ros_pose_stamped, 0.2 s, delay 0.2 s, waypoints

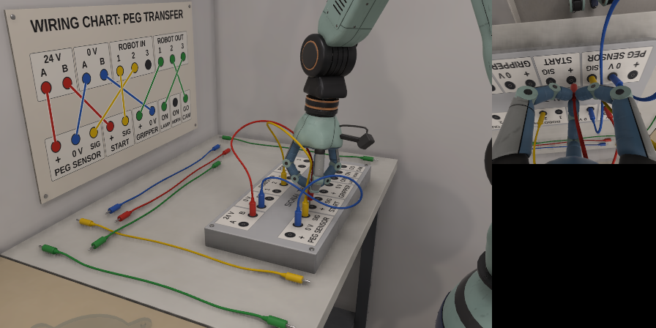R 301 -177 80, 7 3 -100, 64 77 7, 7, tips 0 -11 133, 10 5 132, -10 5 132. Base. Camera 139 612 436, 33 -87 -36, -94 -35 -1
pose: {position: {x: 0.3009, y: -0.1765, z: 0.0800}, orientation: {x: 0.340, y: 0.940, z: 0.027, w: 0.026}}
gripper: {position: 0.0067}
thumb: {thumb_x: 0.0000, thumb_y: -0.0113, thumb_z: 0.1325}
index: {index_x: 0.0101, index_y: 0.0055, index_z: 0.1322}
middle: {middle_x: -0.0100, middle_y: 0.0051, middle_z: 0.1322}
base: {forward: 0.0000, left: 0.0000, turn_left: 0.000}

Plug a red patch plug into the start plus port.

pose: {position: {x: 0.2986, y: -0.1777, z: 0.0705}, orientation: {x: 0.340, y: 0.940, z: -0.019, w: 0.004}}
gripper: {position: 0.0000}
thumb: {thumb_x: 0.0000, thumb_y: -0.0064, thumb_z: 0.1291}
index: {index_x: 0.0041, index_y: 0.0024, index_z: 0.1283}
middle: {middle_x: -0.0041, middle_y: 0.0024, middle_z: 0.1286}
base: {forward: -0.0001, left: 0.0000, turn_left: 0.000}
